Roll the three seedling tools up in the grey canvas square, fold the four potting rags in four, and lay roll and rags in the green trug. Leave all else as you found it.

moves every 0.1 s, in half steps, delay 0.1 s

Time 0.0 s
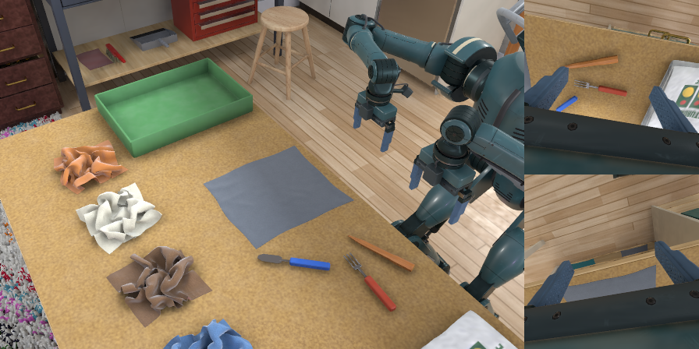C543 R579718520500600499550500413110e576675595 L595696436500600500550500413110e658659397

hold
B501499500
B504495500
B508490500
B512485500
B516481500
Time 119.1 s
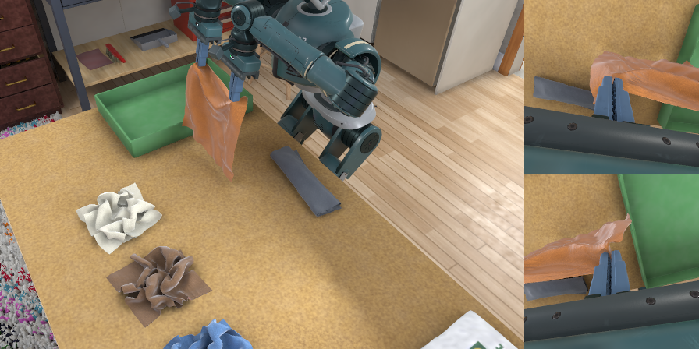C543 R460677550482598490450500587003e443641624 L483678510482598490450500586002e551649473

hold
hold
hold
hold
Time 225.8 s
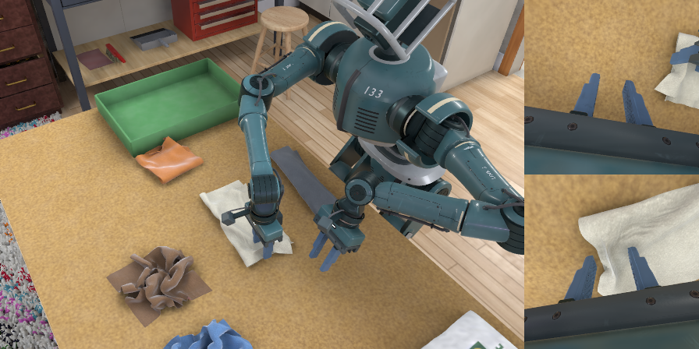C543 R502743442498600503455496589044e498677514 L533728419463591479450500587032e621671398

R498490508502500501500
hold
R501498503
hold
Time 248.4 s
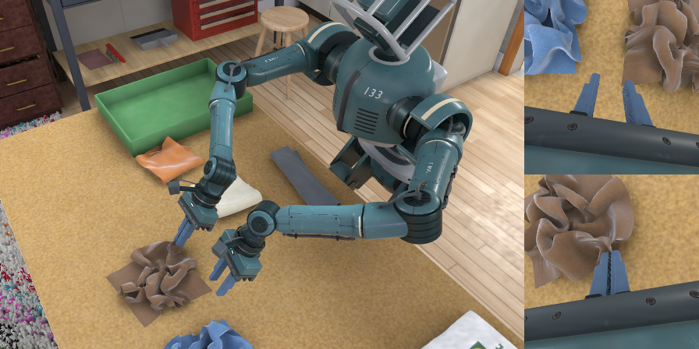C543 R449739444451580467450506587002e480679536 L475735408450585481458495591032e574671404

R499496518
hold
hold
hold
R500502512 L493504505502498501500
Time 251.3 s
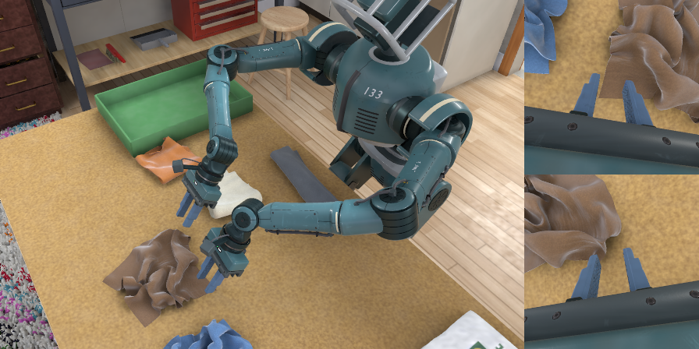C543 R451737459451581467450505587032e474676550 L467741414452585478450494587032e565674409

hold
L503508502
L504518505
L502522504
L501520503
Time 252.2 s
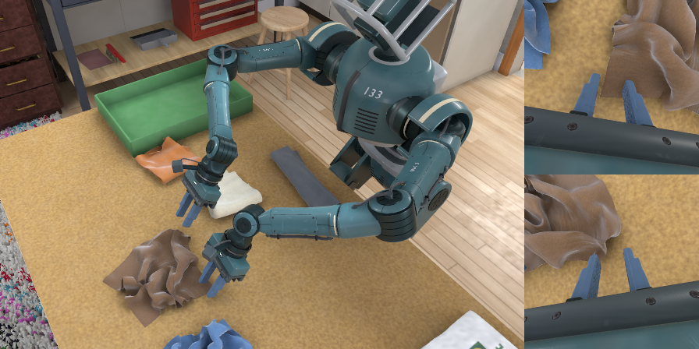C543 R451737459451581467450505587032e474676550 L468746415452585478450494586032e564675409

hold
L499502502502500501497
hold
L498502503502500501497
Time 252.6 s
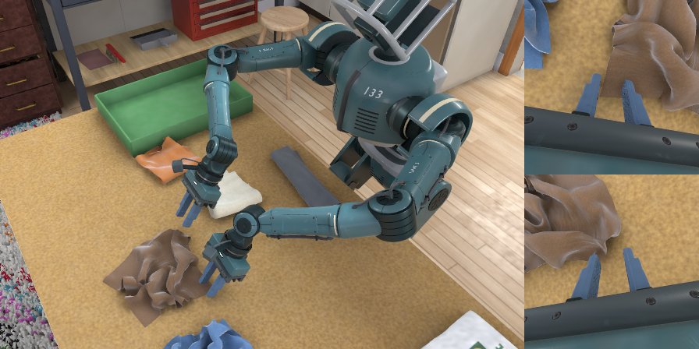C543 R451737459451581467450505587032e474676550 L468746415451585478450494586029e564675409

L497502505
L496502507500500500497
hold
L497502505502500501497
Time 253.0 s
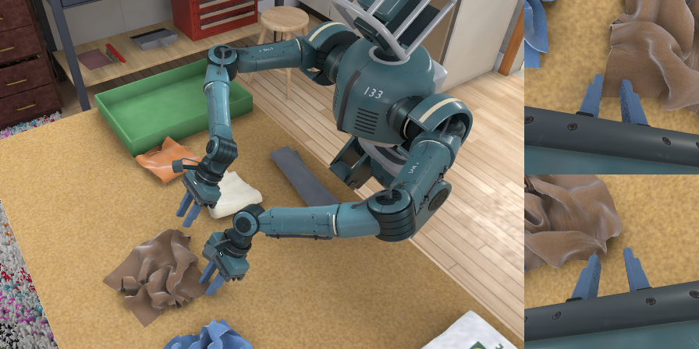C543 R451737459451581467450505587032e474676550 L467746415451585478450494586024e564675409

hold
L498502503502500501497
L497502505
L497502505500500500497
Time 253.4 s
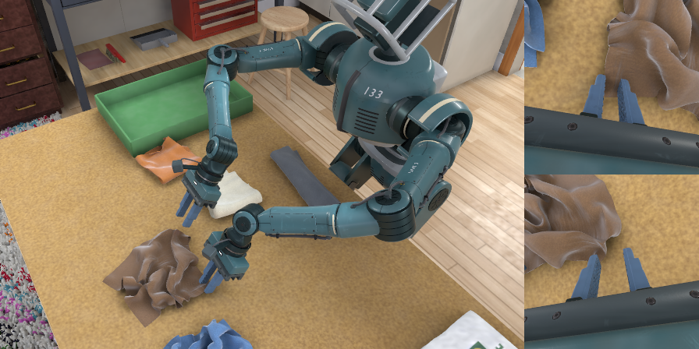C543 R451737459451581467450505587032e474676550 L467746416451584478450493586018e564676409

hold
L499502502500500500497
L498502503
L496502502503500499497
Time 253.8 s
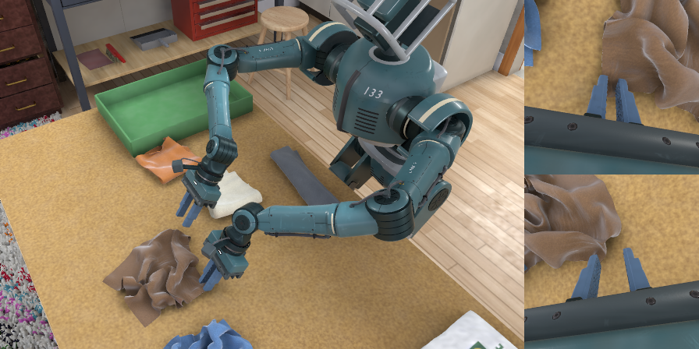C543 R451737459451581467450505587032e474676550 L467746417451584478450493586013e563676409

L496502502
L499502502500500500497
L498502503
L499502502500500500497
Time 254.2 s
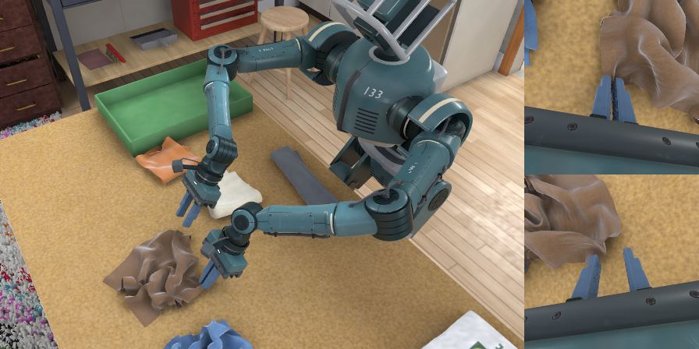C543 R451737459451581467450505587032e474676550 L466746418451585479450492586005e563676410

hold
L500504500
hold
hold
R500500500 L500504500500502500506
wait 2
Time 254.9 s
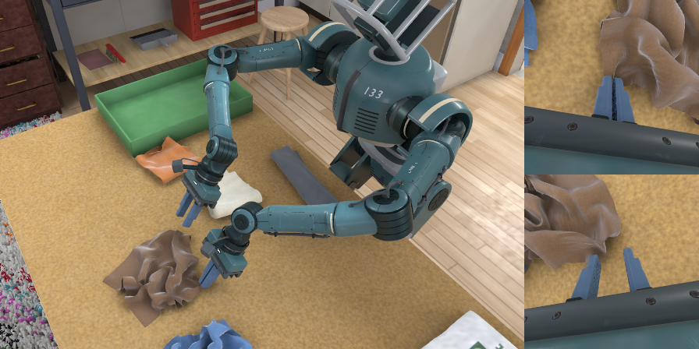C543 R451737459452581467450505587032e474676550 L466746418450584479451492587002e563676410

hold
L500504500
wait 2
R500498500 L503492499
R502496501 L507482500499500497500
R503494502 L513478498
R503494502 L522480499
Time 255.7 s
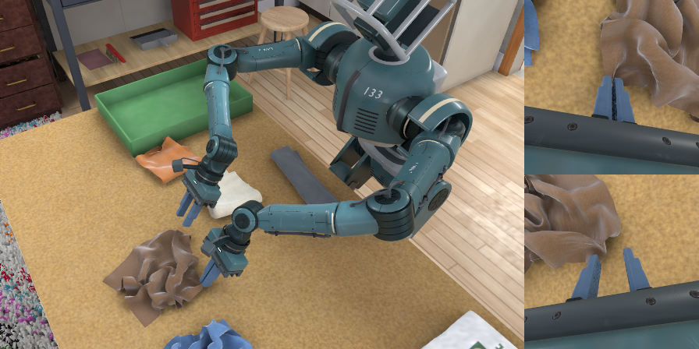C543 R451736459452581467450505587032e474676551 L467744418451585479451493587002e564674409

R506494501 L534486497502498501500
R509496501 L549490496
R513496498 L561492494502500501500
R514496496 L569494494503500502500
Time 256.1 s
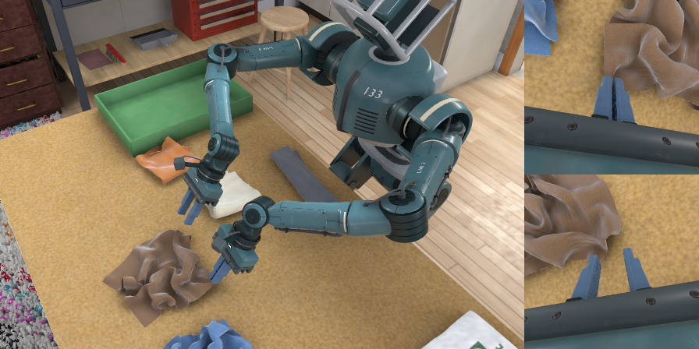C543 R452735459451581467450505587032e474675551 L476741417451584479450492586002e573672404

R514496496 L568496491
R514498496500498500500 L563498488504500500500e563494479
R514500496500496500500 L558500488504498500500e558496483
R515500495500494500500 L555500486504496500500e554498487
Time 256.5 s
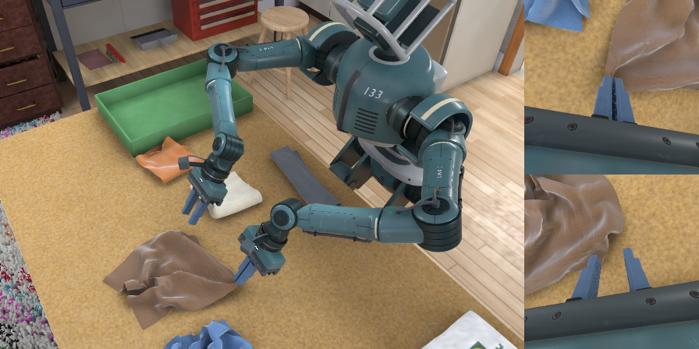C543 R455734459452581467450506586032e474675550 L488740415450584481450489586002e584671400

R516500493501492498500 L551500484503496499500
R516500493501492498500 L549500484504496500500
R516500493501492498500 L548502482504496500500
R517500491501492498500 L549502480504496500500
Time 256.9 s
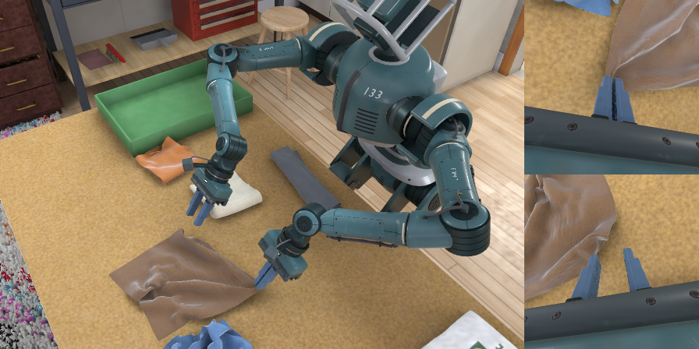C543 R458734457454581465446505584032e474675550 L500740411450585482448487584002e596672397

R518500489501492498500 L547500479504496500500
R518502489501494498500 L545500478504496500500
R518502489501494498500 L542500476504496500500
R515500490501494498500 L537500476503496499500
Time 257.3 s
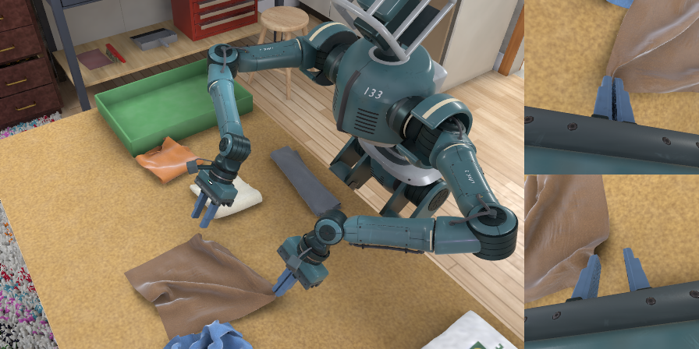C543 R462735455457582463441506581032e475675549 L510740407450585483445484582002e609674397

R508500493 L524500486
R504500498500498500500
hold
hold
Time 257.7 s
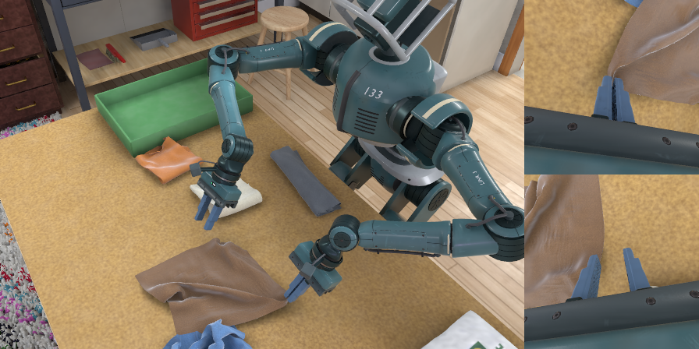C543 R464735454459583462439505579032e475675548 L516740403450585484444483581002e615675397

hold
R514498492498510492497e505492487
R530496485493520484497e508498479
R534496481491524481500
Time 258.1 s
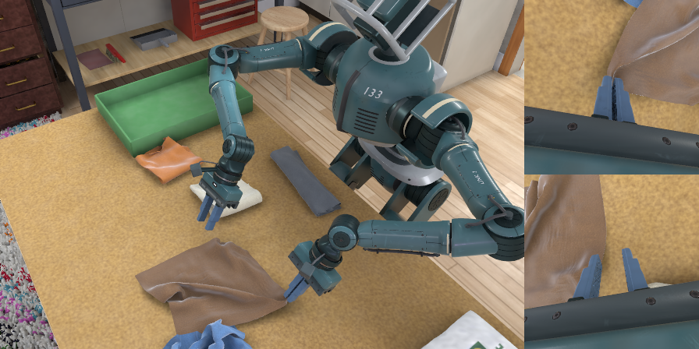C543 R467734453460584463443509582029e476674547 L516740403450585483444483581002e615675397

R533498482491524481500
R531498483492524482500
R530498485491524481500
R526500487491524481500
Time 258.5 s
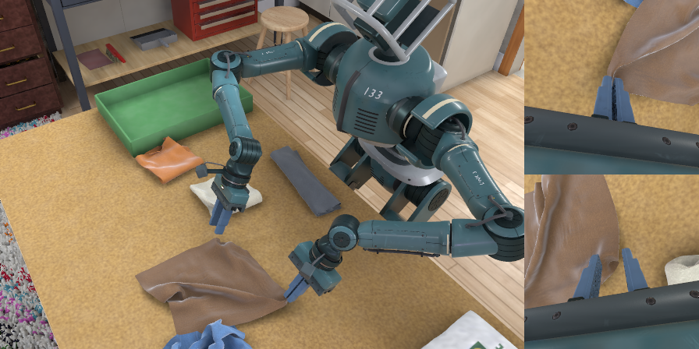C543 R475734448467587464463524590029e477677542 L516740403450585483444483581002e615675397

R522500490491524481500
R519500491492524482500
R517500491491524481500
R515500495491522481500
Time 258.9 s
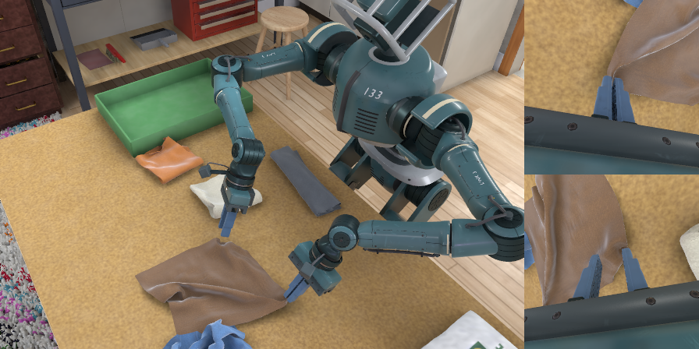C543 R478734446472589463482533593029e478678540 L516740403450585483444483581002e615675397

R510500499493522480500
R507502500495524481500
R504504500495526481500
R503508502497524482500
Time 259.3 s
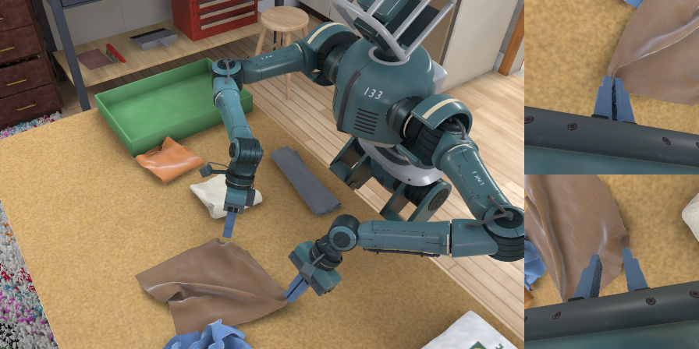C543 R481734446479590463504539592029e478681541 L516740403450585483444483581002e615675397

R502512504498524480500
R502514504498526480500
R501514503498524483500
R501508503499514490500
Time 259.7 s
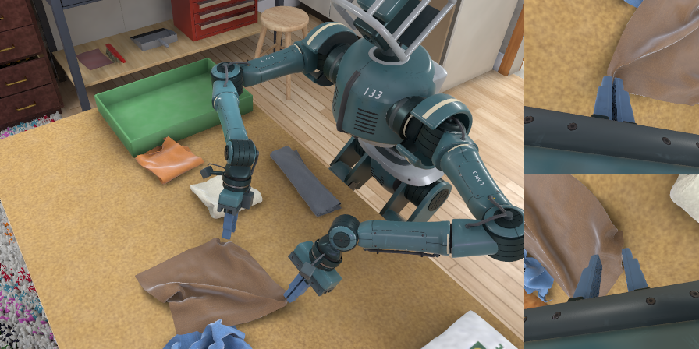C543 R481736447486592465527538588029e478684541 L516740403450585483444483581002e615675397

R500502500
hold
R500500500500500500500
R500502500
R500512500
